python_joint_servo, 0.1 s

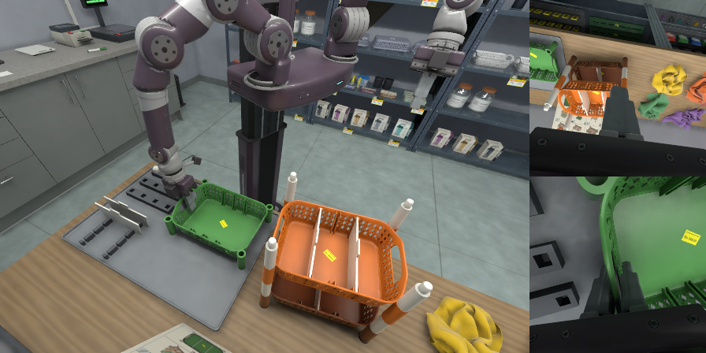R joints 104 54 55 66 40 15 -77, 24 -489 46, 19 8 -98, 90 38 21, 14. L joints -20 4 29 100 29 36 -71, 415 -6 428, 13 -34 -93, 93 36 0, 0. Torso joints 922. Base. Camera 567 -671 680, -52 51 -68, 67 74 5
right.servo_j([1.817, 0.949, 0.953, 1.157, 0.702, 0.263, -1.338])
right.gripper.move(0.014)
left.servo_j([-0.341, 0.068, 0.510, 1.752, 0.498, 0.625, -1.244])
left.gripper.move(0.000)
torso.move(0.922)
base.move(0.000, 0.000, 0.000)

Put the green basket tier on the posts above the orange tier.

right.servo_j([1.820, 0.948, 0.957, 1.153, 0.705, 0.269, -1.346])
right.gripper.move(0.004)
